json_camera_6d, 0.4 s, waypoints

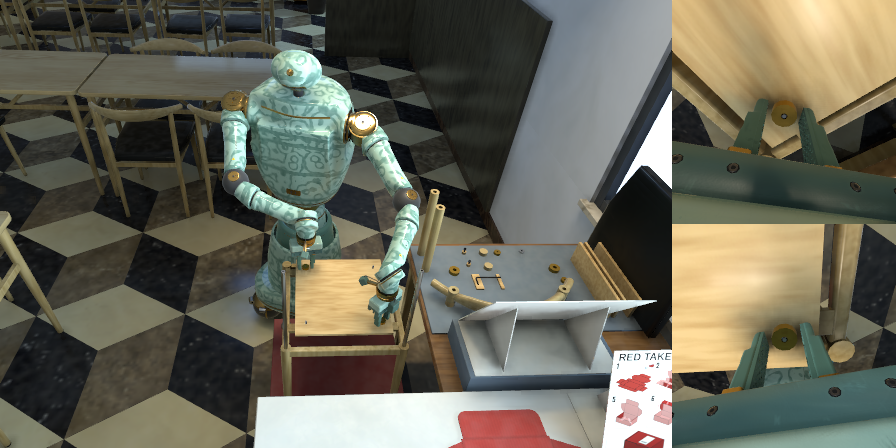R -111 151 1723, -5 77 64, -97 10 -20, 35. L 151 313 1551, -5 76 64, 73 -41 55, 34. Base. Camera 1976, 5 -76 -65
{"right": {"position": [-0.111, 0.151, 1.723], "rotation": [0.219, 0.635, -0.741, -0.975, 0.104, -0.199], "gripper": 0.035}, "left": {"position": [0.151, 0.313, 1.551], "rotation": [-0.686, -0.494, 0.533, 0.725, -0.414, 0.550], "gripper": 0.034}, "base": [0.000, 0.000, 0.000]}

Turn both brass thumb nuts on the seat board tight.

{"right": {"position": [-0.111, 0.151, 1.723], "rotation": [0.873, 0.346, -0.343, -0.484, 0.542, -0.687], "gripper": 0.035}, "left": {"position": [0.152, 0.312, 1.551], "rotation": [-0.996, 0.006, -0.088, -0.072, -0.642, 0.763], "gripper": 0.034}, "base": [0.000, 0.000, 0.000]}
